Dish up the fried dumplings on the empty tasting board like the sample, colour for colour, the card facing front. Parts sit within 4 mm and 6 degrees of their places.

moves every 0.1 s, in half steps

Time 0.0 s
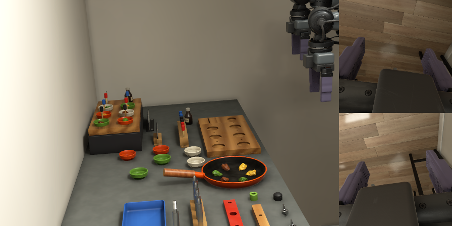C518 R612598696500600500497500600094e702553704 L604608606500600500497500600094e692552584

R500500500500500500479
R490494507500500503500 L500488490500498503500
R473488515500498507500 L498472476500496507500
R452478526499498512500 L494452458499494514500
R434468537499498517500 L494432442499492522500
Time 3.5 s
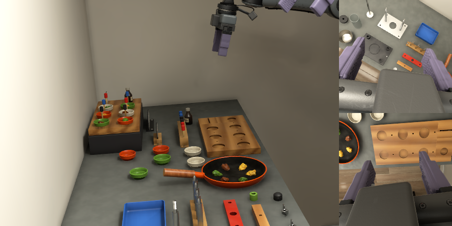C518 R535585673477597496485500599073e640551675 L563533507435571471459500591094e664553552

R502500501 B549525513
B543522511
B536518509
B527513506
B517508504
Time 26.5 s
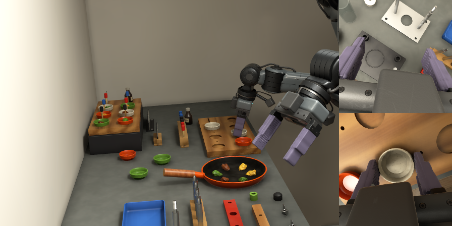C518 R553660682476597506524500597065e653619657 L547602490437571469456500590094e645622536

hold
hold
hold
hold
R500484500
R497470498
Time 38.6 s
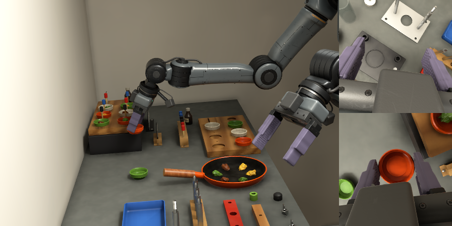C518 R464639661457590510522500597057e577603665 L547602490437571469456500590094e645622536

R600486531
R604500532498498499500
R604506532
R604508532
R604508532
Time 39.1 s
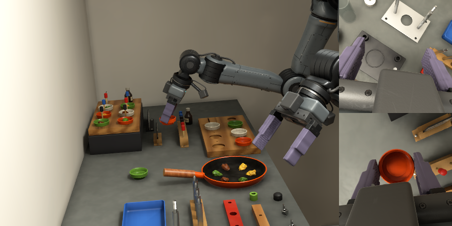C518 R492638669457590509521501598057e602617670 L547602490437571469456500590094e645622536

R604510532501498498500
R604512532
R604518532
R598528530500498500500
R585548524
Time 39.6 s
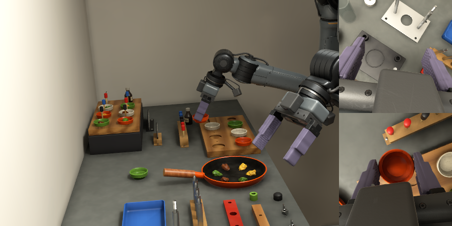C518 R521642678457590508519500598057e630622666 L547602490437571469456500590094e645622536

R565562520
R539560512
R516548505
R503528502
R499510502
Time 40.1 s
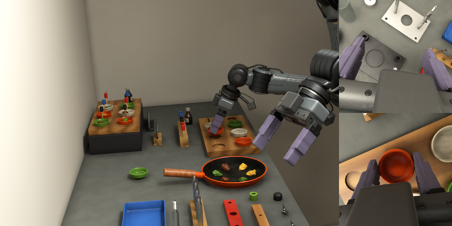C518 R531655681457590508519500598057e642621660 L547602490437571469456500590094e645622536

hold
hold
R500500500
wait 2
R500506500
R500510500
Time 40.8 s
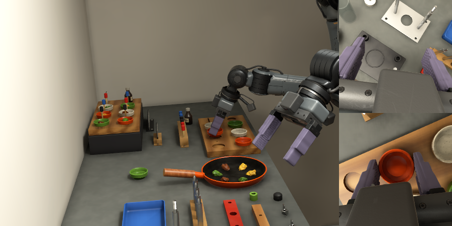C518 R531656681457590508519500598057e642621660 L547602490437571469456500590094e645622536

R500512500
R500512500
R500510500
R500506500500500500511
R500504500
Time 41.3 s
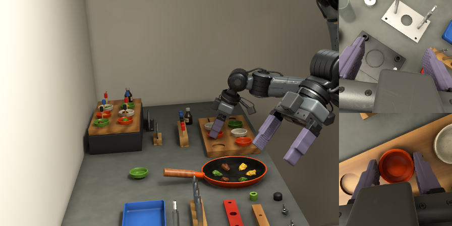C518 R531659681457590508519500598057e643621659 L547602490437571469456500590094e645622536

hold
hold
hold
hold
R500484500
R497468498
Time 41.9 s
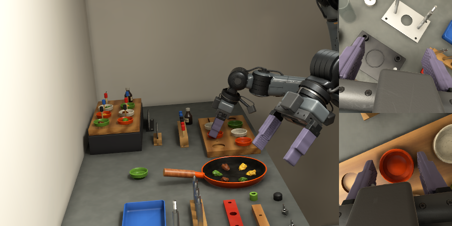C518 R531657681457590508519500598068e643621659 L547602490437571469456500590094e645622536

R485470486500498500500
R471478473501496498506
R454488452500496497500
R437494437498494496500
R431498429498494496500
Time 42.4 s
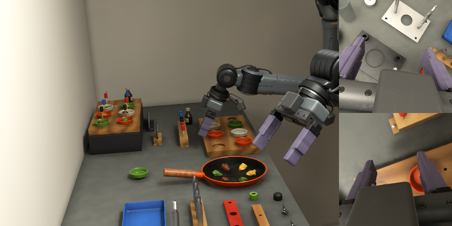C518 R519653669459591506515500599073e632622668 L547602490437571469456500590094e645622536

R429498425500494497500
R429500425500494497500
R429500425500492497500
R429498425498492496500
R429498425498494496500
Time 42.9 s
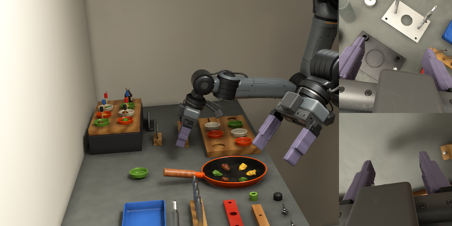C518 R501653650461592504510500600074e609619667 L547602490437571468456500590094e645622536

R429498425500494497500
R429498425500494497500
R429498425500494497500
R430500427500492497500
R433500429500492497500
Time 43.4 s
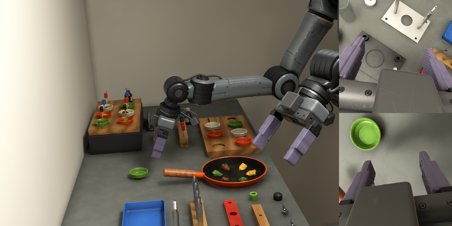C518 R479653627465594502503499600074e586609656 L547602490437571468456500590094e645622536

R437502434498494499500
R452508451498496499500
R471514468498496499500
R488512486
R497506498500500500500
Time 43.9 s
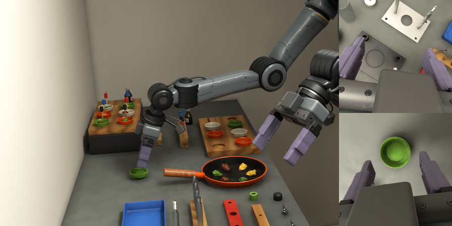C518 R469655618466594500500500600074e574599647 L547602490437571469456500590094e645622536

hold
hold
R483516499
R468532499
R474534498
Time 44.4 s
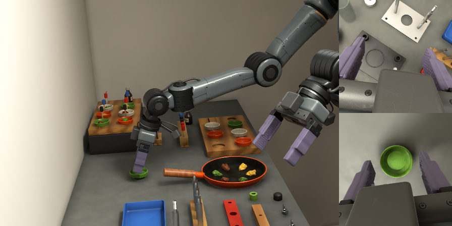C518 R465659617466594500500500600074e570594645 L547602490437571469456500590094e645622536

R493532500500500500479
R504522501
R502508501
hold
hold
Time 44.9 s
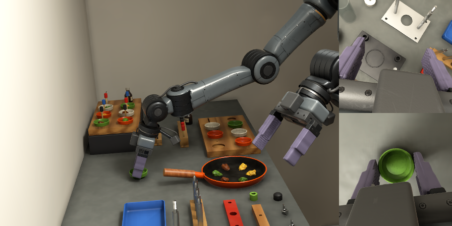C518 R465663617466594500500500600057e568592644 L547602490437571469456500590094e645622536

R500500500
hold
hold
hold
R512484507
R529470517
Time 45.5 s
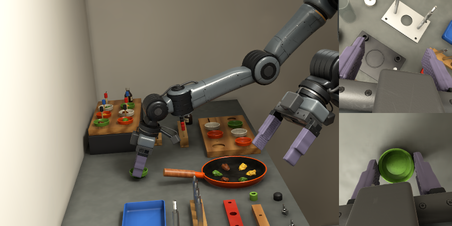C518 R466662618466594500500500600057e569594645 L547602490437571469456500590094e645622536

R557474534500498500500
R579482548
R590490554
R592492555
R590494556500498500500
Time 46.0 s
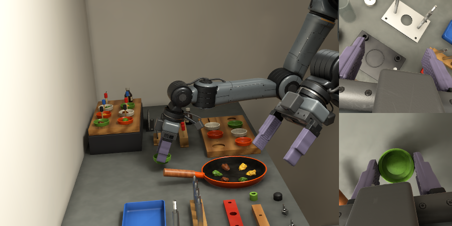C518 R486656630465594499499500600057e592613657 L547602490437571469456500590094e645622537

R590496556
R593496556
R592494555501498498500
R590494556
R590496556
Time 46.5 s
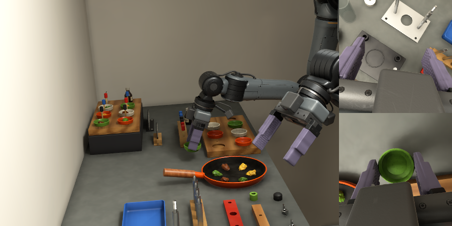C518 R512654646465594499497500600057e618621665 L547602490437571469456500590094e645622537

R588496552
R582498550500498500500
R561506539
R540514523
R517512511
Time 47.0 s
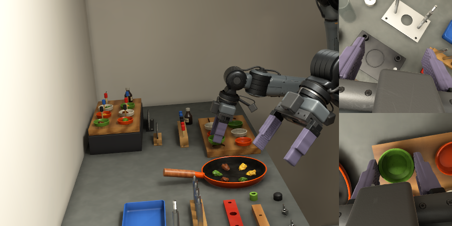C518 R530655657465594498496500600057e639622663 L547602490437571469456500590094e645622536

R504506505
hold
hold
hold
R501504498
R501510498
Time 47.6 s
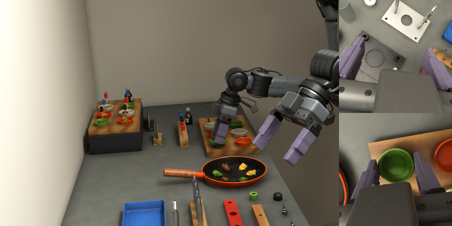C518 R532656658465594499496500600057e640621663 L547602490437571469456500590094e645622536

R500514500
R500514500
R500510500
R500506500500500500510
hold
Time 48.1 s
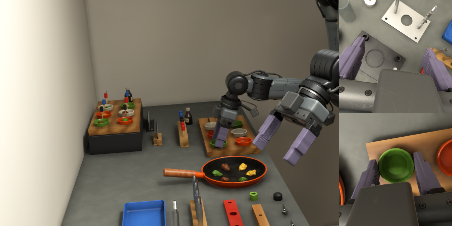C518 R532659658465594499496500600057e640621663 L547602490437571469456500590094e645622536

hold
hold
hold
hold
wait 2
R500498500 L500496500
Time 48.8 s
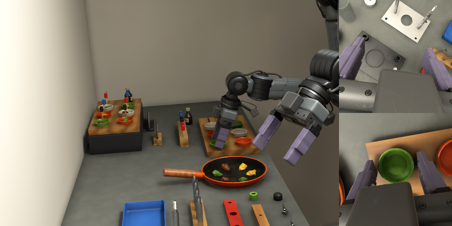C518 R532659658465594499496500600067e640621663 L547602490437571469456500590094e645622536

R500488500e498488499 L500488500e500488500
R500474500e498472499 L500474500e502472501
R500464500e500462500 L500464500e502462501
R500456500e499460502 L500456500e497460498
R502448501e499460502 L500448500e491460496
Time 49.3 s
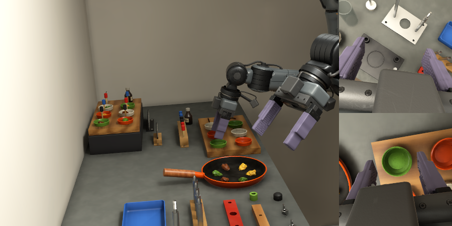C518 R532651658465594499496500600067e640614663 L547594490437571469456500590094e644614536

R500452500e499460502 L498452499e494460498
R500460500e500460500 L500460500e500460500
R500462500e498460499 L502464501e503460500
R500462500e498460499 L500462500e502460501
R498462499e500460500 L498460499e500460500
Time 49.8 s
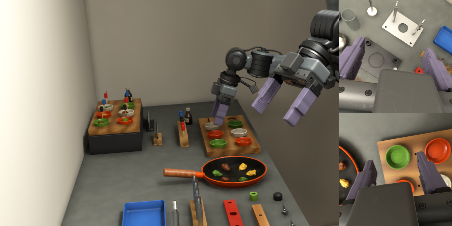C518 R532639658465594498496500600067e640603663 L547582490437571469456500590094e643603536

R500462500e501460498 L500460500e500460500
R502462501e501460498 L502462501e502460501
R501462498e500460500 L500462500e502460501
R500460500e500460500 L500462500e500460500
R500460500e500460500 L500460500e500460500
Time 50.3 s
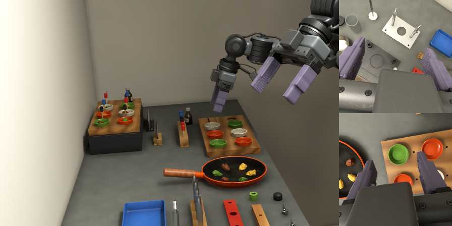C518 R532627658465594499496500600067e640591663 L547569490437571469456500590094e644592536

R500464500e501460498 L500464500e503460502
R500472500e503460500 L500472500e508460506
R500486500e503474500 L500486500e508476506
Re500492500
hold
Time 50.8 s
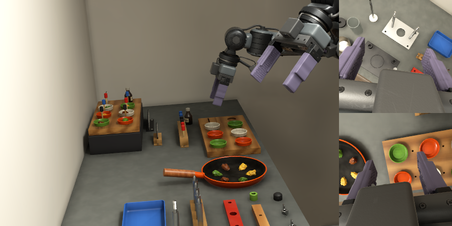C518 R532622658466594499496500600067e640584663 L547565490437571469456500590094e645584537

hold
hold
hold
R498508483
R495520466500504503468
R493532447501508506500
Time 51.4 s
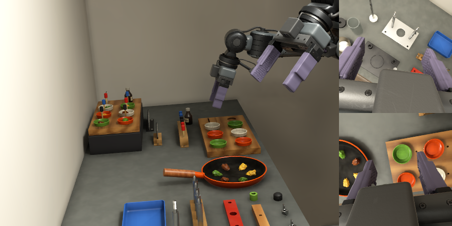C518 R531623655465594499496500600067e640584666 L547565490437571469456500590094e645584537

R494542432500508507500
R491548423498508509500
R491550420498510509500
R492550421500510507500
R492548418501510508500
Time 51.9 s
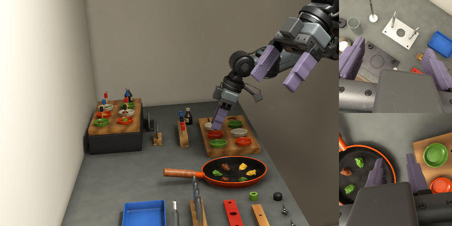C518 R529638633458591503506500600035e630584674 L547565490437571469456500590094e645584536

R492548418501510508500
R491548420501508508500
R493548424501508508500
R494546432500510507500
R495540451500508507500
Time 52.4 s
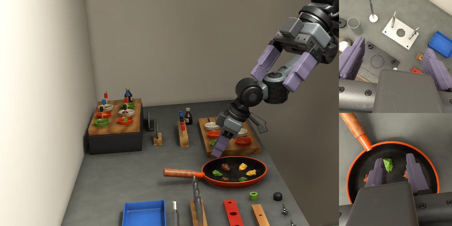C518 R527651612451587508516500599035e619584660 L547565490437571468456500590094e645584536

R497530470
R500516490
R500504497
hold
R500500500500502500500
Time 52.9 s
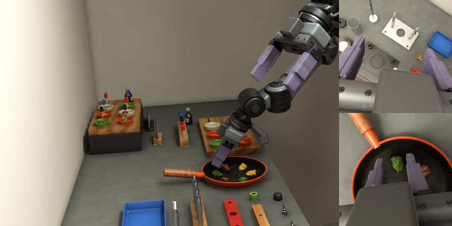C518 R526656608450586509517500598035e618583656 L547565490437571469456500590094e645584537

hold
hold
R493504500500500500497
R488514499500500500496
R493530500
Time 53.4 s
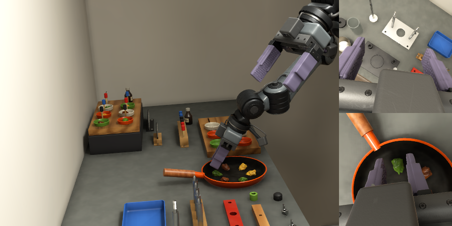C518 R525657608450586510518500598035e617583655 L547565490437571469456500590094e645584537

R499540502
R502530501500500500497
hold
R498500499499498502497
hold
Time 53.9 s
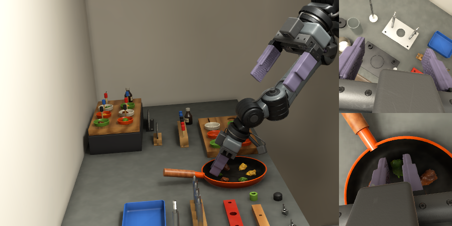C518 R525663608450586509518500598025e617583653 L547565490437571469456500590094e645584537

R502502501500500500497
R500500500
R500500500500500500497
R500500500
R502496501500500500497
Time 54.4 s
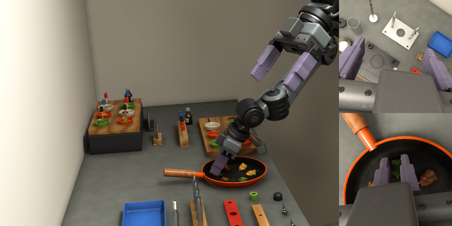C518 R525663608449586509518500598019e617583653 L547565490437571469456500590094e645584537

R501478506500502500500
R501460518
R501454548500504500500
R505458576500506500500
R506472595501506498500
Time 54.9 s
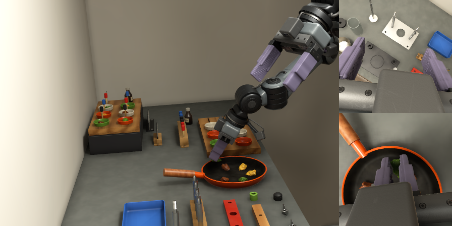C518 R525653618450586510521500598016e621584662 L547565490437571469456500590094e645584537

R506486600500506500500
R505494602500508500500
R506498605500508500500
R506498605500506500500
R506498605500506500500
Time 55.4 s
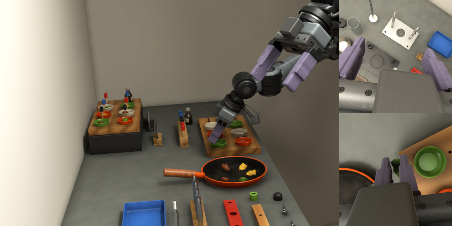C518 R527651647451586514527500596016e632583676 L547565490437571469456500590094e645584537

R506498605500506500500
R506498605502506501500
R507498603502506501500
R507500603500508500500e524492521
R506498605500508500500e518492519
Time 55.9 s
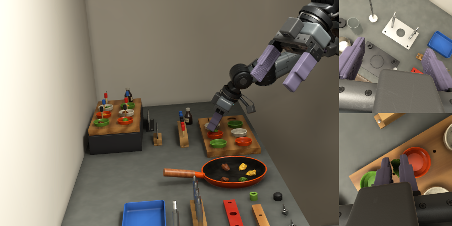C518 R528651673451586517532500595016e641581683 L547565490437571469456500590094e645584537

R506498605500506500500e513494515
R506500600500506500500
R507504593500506500500
R504510571500506500500
R502514544
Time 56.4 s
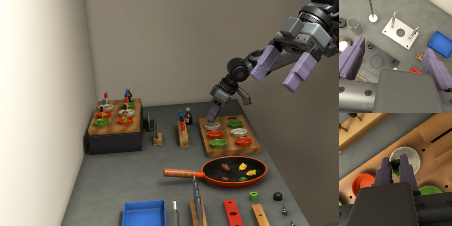C518 R530652702453586520538500592016e643580686 L547565490437571469456500590094e645584537

R500510520
R501506506
hold
hold
hold
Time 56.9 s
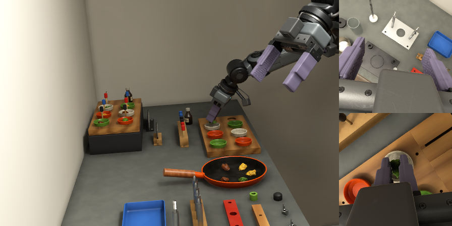C518 R530653705453586520539500592016e642580687 L547565490437571469456500590094e645584537

R500508500
R500518500
R500520500
R500518500
R500514500
